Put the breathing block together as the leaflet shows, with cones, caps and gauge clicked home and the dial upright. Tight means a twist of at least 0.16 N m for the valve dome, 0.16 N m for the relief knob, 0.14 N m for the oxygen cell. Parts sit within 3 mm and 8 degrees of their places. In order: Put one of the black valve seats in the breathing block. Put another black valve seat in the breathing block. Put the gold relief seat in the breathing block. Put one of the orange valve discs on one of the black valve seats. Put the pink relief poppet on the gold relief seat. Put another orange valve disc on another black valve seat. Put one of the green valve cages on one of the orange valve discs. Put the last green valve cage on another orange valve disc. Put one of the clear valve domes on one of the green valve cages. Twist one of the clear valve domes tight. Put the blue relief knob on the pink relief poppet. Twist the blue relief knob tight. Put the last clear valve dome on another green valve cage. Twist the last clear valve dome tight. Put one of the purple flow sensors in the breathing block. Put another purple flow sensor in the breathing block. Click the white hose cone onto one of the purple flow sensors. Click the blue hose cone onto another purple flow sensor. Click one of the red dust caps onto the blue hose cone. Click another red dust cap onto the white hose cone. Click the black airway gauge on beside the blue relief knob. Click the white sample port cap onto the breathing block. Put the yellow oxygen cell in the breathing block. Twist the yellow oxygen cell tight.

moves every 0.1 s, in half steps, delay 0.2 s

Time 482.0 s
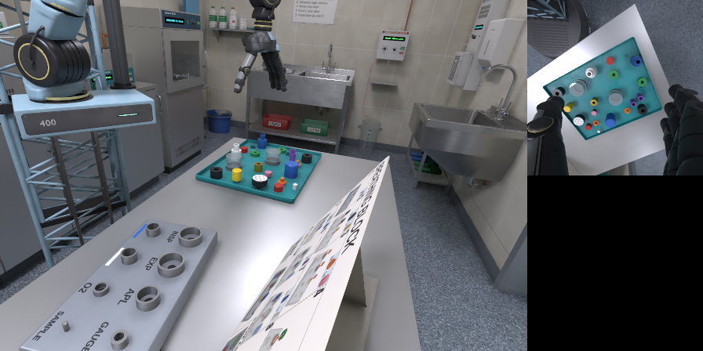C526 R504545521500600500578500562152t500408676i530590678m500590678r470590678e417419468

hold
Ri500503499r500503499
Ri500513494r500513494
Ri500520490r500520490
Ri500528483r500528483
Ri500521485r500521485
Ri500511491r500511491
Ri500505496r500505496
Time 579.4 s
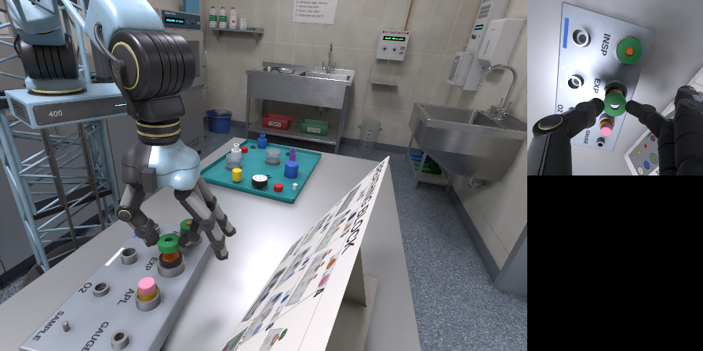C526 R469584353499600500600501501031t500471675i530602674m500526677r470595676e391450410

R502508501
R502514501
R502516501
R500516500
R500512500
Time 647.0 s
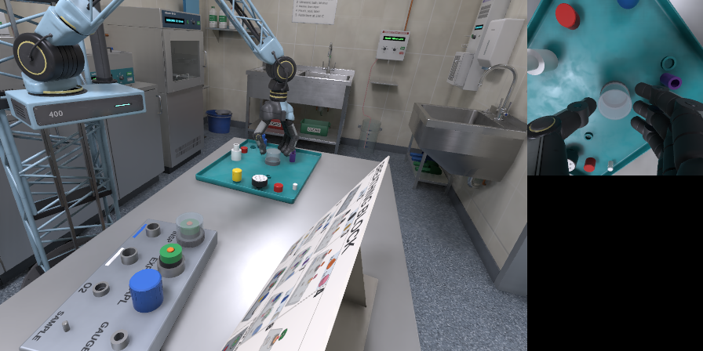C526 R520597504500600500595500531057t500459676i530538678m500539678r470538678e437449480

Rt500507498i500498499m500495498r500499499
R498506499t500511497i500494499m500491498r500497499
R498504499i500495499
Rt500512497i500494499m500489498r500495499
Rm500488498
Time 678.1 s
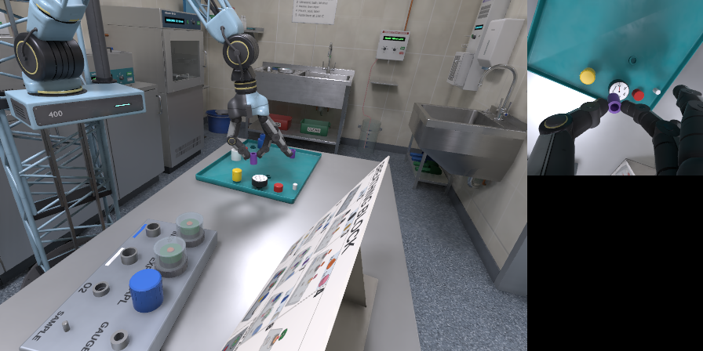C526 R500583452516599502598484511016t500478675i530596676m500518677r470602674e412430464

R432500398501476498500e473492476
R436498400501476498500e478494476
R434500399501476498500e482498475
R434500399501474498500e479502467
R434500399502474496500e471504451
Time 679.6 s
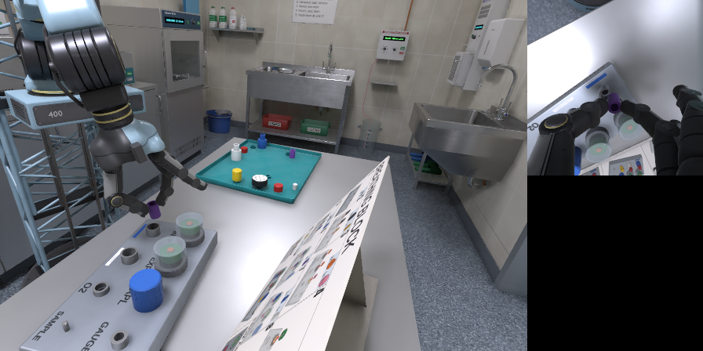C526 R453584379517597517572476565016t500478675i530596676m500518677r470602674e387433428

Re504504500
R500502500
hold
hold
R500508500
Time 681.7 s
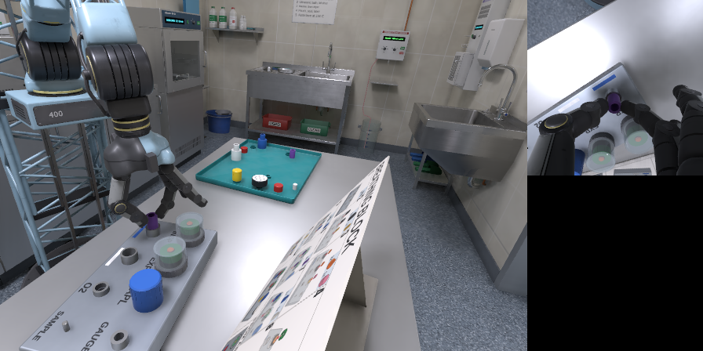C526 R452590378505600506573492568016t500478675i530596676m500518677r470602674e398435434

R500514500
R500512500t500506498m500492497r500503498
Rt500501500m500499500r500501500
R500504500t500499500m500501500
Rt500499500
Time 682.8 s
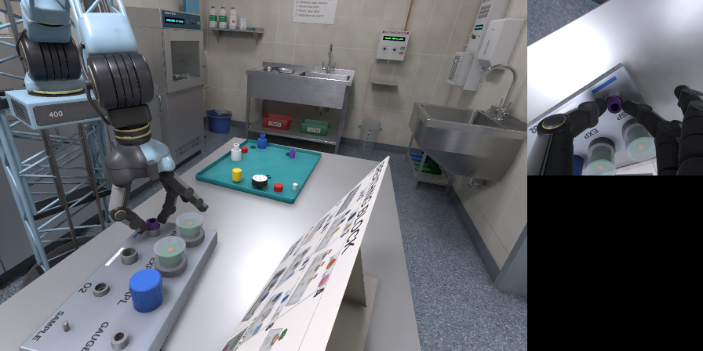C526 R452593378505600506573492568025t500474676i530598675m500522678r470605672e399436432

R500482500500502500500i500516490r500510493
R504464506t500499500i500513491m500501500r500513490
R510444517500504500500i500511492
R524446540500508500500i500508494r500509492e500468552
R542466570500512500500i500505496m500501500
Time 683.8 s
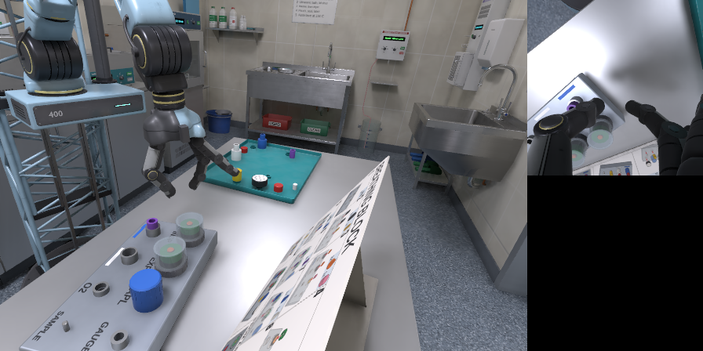C526 R466582400506600504582493557032t500471676i530624658m500526678r470620661e401429448

R569498611500520500500e535498567
R568500613502518501500e536502569
R570500614502518501500
R568500613501518498500
R569498611501520498500
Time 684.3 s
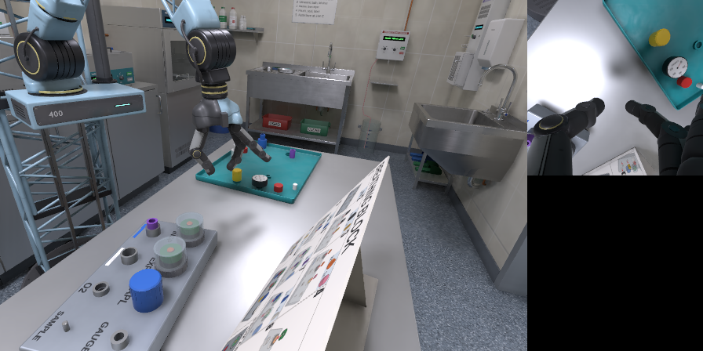C526 R483582429506600503590493542032t500471676i530624658m500526678r470620661e409428465

R569500611501520498500
R570502612500518500500
R570500614500518500500e534516575
R568498613501520498500e531518576
R568500613501520498500
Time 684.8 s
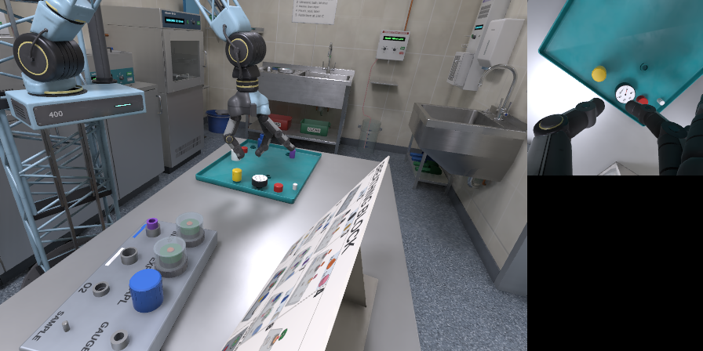C526 R501582458507600502596493526032t500471676i530624657m500526678r470620661e418430482

R569500611501518498500
R569500611500518500500
R570500612501518498500
R568500613501518498500
R569500611501520498500e527540576
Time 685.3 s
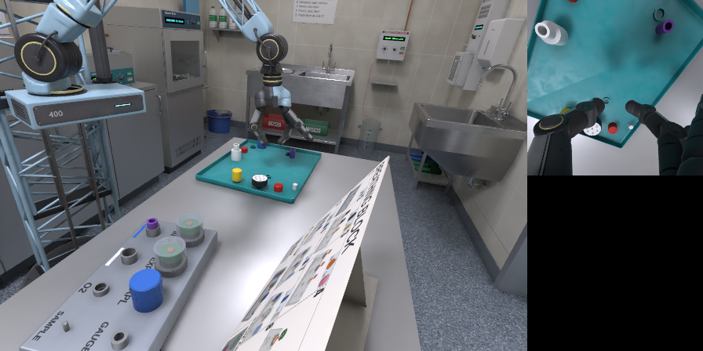C526 R519582487507600500599493508032t500471676i530624657m500526678r470620661e426436501

R566502608501520498500
R561506603500516500500
R549522579500514500500
R532546552
R517558527501504498500
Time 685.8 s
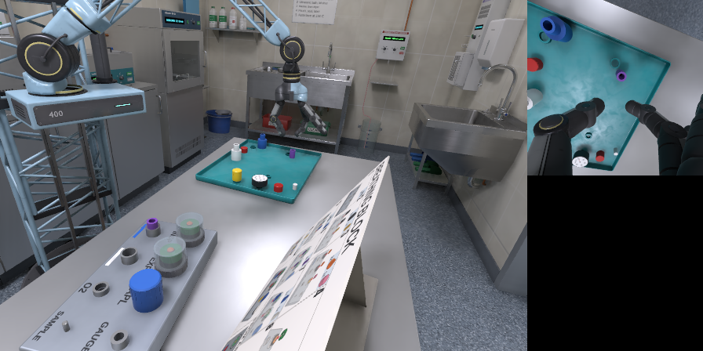C526 R536583515507600499599493492032t500471676i530624657m500526678r470620661e433448520

R508546508
R500526500
hold
hold
hold
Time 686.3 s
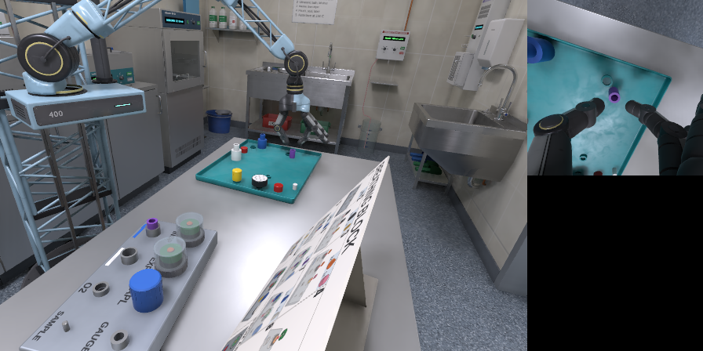C526 R539594521507600499599492489032t500471676i530624657m500526678r470620661e439456524

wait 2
R501506498
R501514498
R501526498
R503532499t500501500m500499500
R501530498t500505500m500495500
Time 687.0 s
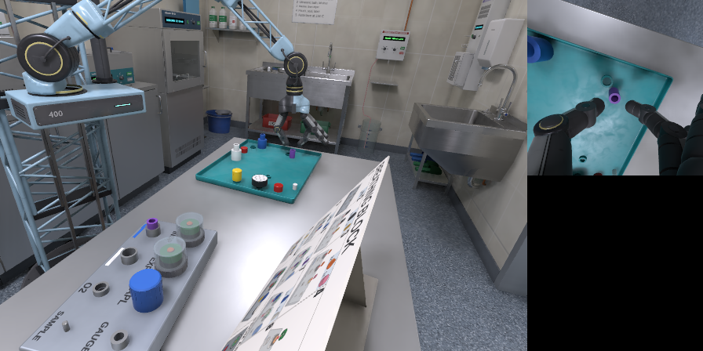C526 R539595520508600499599492489032t500471676i530624657m500526678r470620661e440457524

R501524498t500508500m500492500
R498516499t500511500m500489500
R500510500t500503499m500496499r500504496
Rt500505498i500497502m500491496r500501499
R500504500t500509496i500493506m500484493r500497502
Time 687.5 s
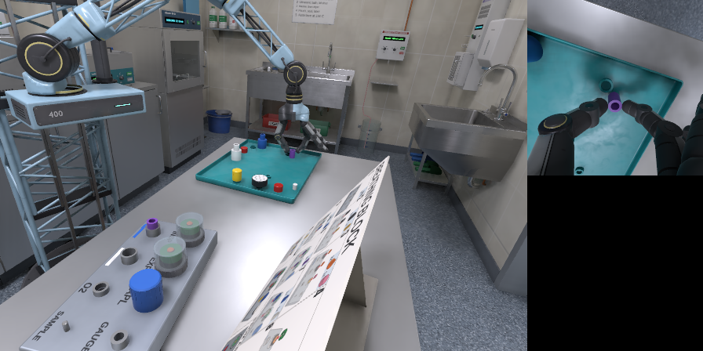C526 R539602520508600499599492489019t500478676i530624657m500520678r470620661e442461524

Rt500510496i500493506m500483493r500494504
Ri500492506r500494504
Ri500492506m500484494r500497502
Ri500492506
R498498499i500492505r500502499
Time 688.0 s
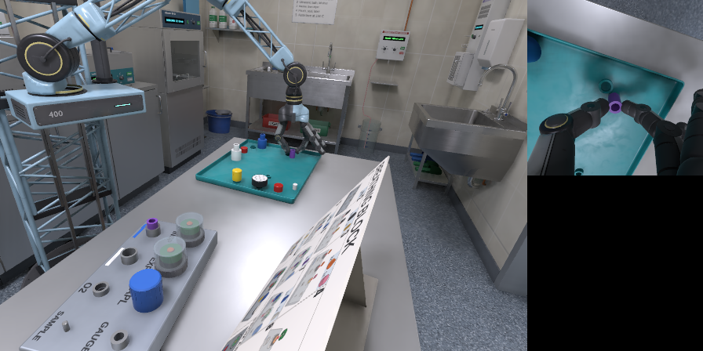C526 R539603520508600499599492489016t500479675i530618663m500519677r470611668e443461524

R498490499
R498474499498502499500
R498444495i500495503r500501499
R494420489500504500500i500494503e468456500
R480410464501510498500e458442491
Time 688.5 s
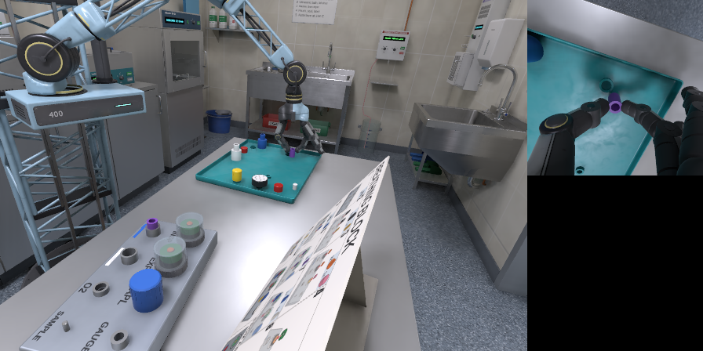C526 R539600520508600498599492488016t500479675i530605671m500519677r470608670e442460524

R464416440501518498500i500496502r500497501
R450440412499526497500i500496502r500496502
R441468397499530497500r500495503
R435490391499532497500r500494503
R436498389498532499500
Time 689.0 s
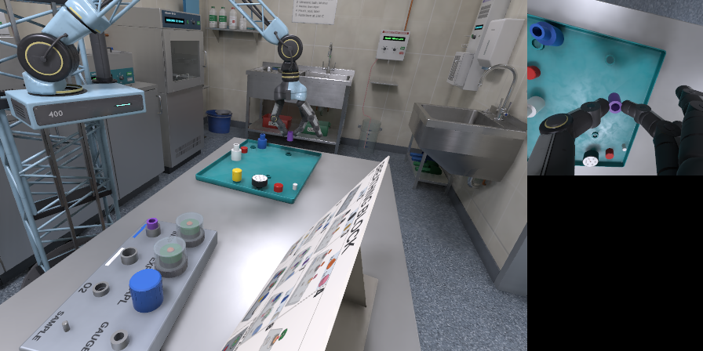C526 R533581508510599497597490476016t500479675i530598675m500519677r470605672e431445521

R436500389498532499500
R436500389498532499500i500499500r500497501e478476474
R434500388499532497500r500496501e480478476
R436498389497532497500e483480473
R435500391496530498500e486484470
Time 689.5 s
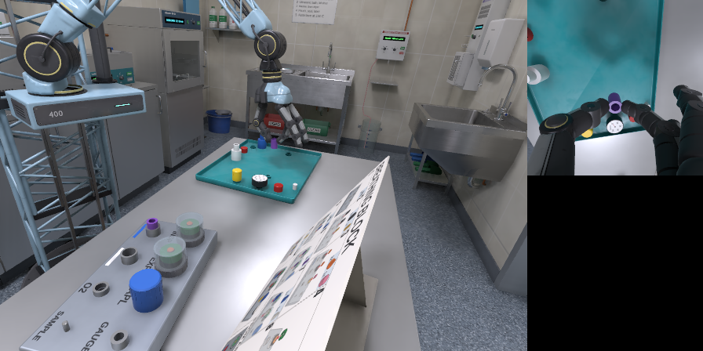C526 R516580480511599493586487450016t500479675i530596676m500519677r470598675e424436512

R437500391496530498500e489488469
R436500389496532498500e491490470
R436500389498532499500e495492470
R436500389498532499500e496494468
R438500390496532498500
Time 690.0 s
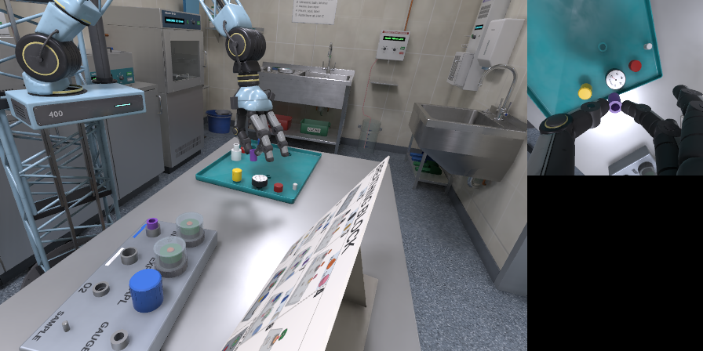C526 R502579454511599489570484430016t500479675i530595676m500519677r470595676e420432504

R437500391496532500500
R437498391496532500500
R438500390496532498500
R436500389496532498500
R436500389496532498500
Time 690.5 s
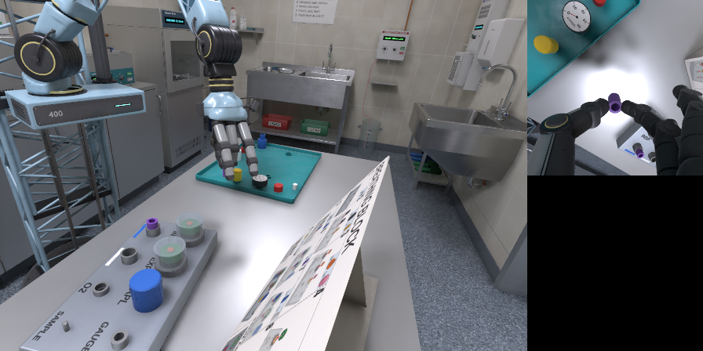C526 R484579422508598483544482412016t500479675i530595676m500519677r470595676e420431494

R437500391496532500500
R438500390496532500500e519518460
R438500390496532500500e520522458
R438500390496530500500e519524454
R435500391496530500500
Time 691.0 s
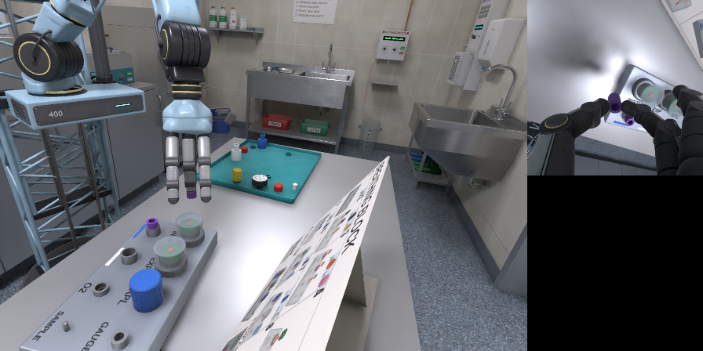C526 R467579393503598479517479404016t500479675i530595676m500519677r470595676e422434482

R440500395496530500500
R445504403498528499500
R459518427500522500500
R472532452500514500500
R489536480
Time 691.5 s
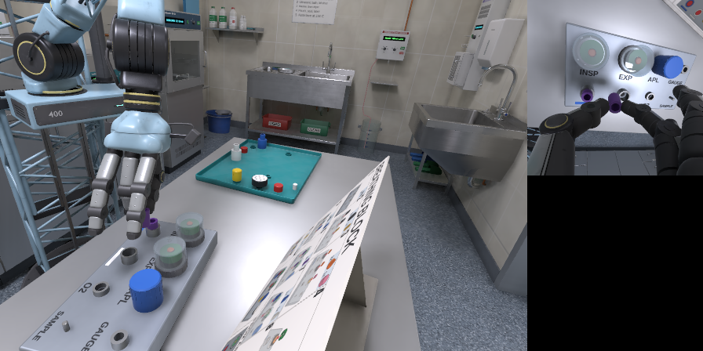C526 R452580365497597477491476403016t500479675i530595676m500519677r470595676e426440468

R498528495
R500514500
R499506502
hold
hold
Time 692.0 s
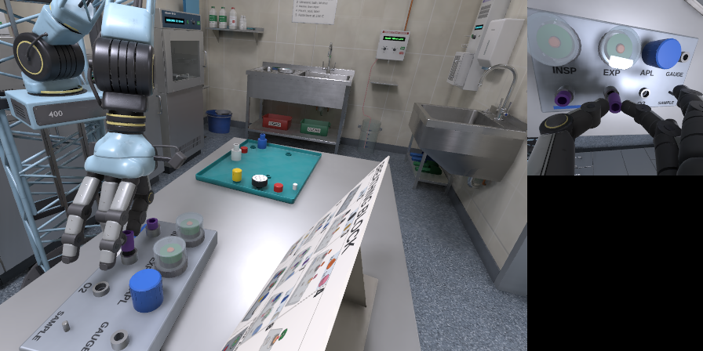C526 R448587359496597477485477404016t500479675i530595676m500519677r470595676e429445461

R500506500
R500514500
R501512503
hold
R500500500507500499500
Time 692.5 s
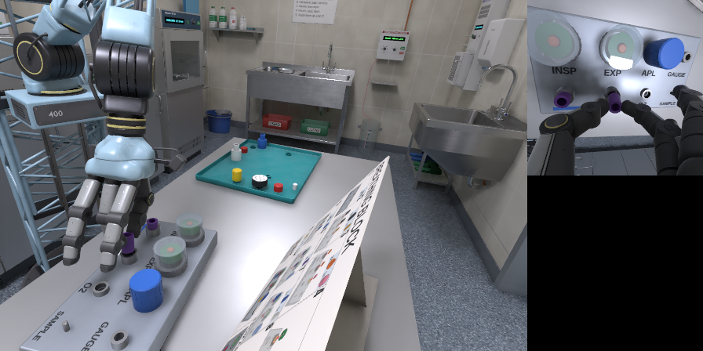C526 R448588359496597477485477404016t500479675i530595676m500519677r470595676e429446461

R499500493516500498500
R498504488523500497500
R498504488523500497500
R499502493514500497500
hold
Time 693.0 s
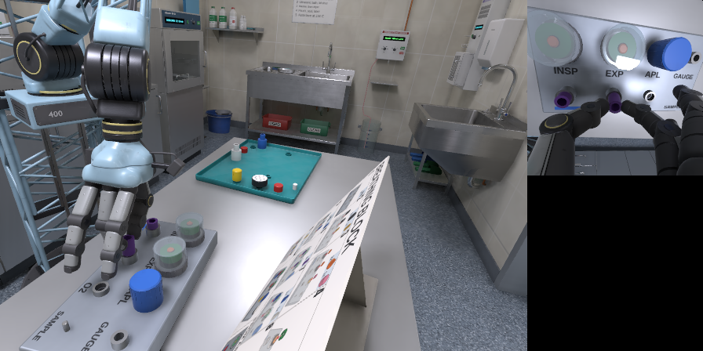C526 R448589359497599484485483403016t500479675i530595676m500519677r470595676e428447455

hold
hold
R500506500
R500512500
R500516500
